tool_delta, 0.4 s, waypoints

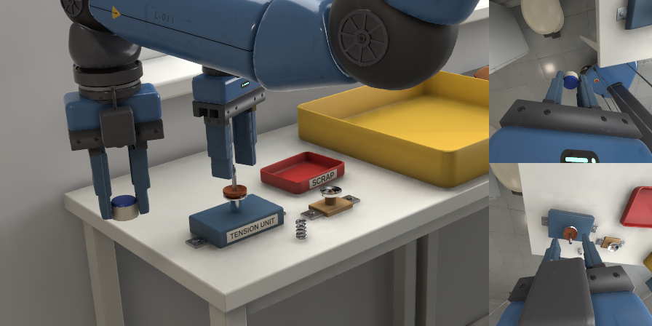R -34 375 999, 1 100 0, 54 0 84, 44. L -149 343 808, 0 100 0, 97 0 26, 28. Base. Camera 472, -2 35 94, 100 5 0

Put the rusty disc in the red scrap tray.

R501500531500501500500 L500500499500500501472 B500500500
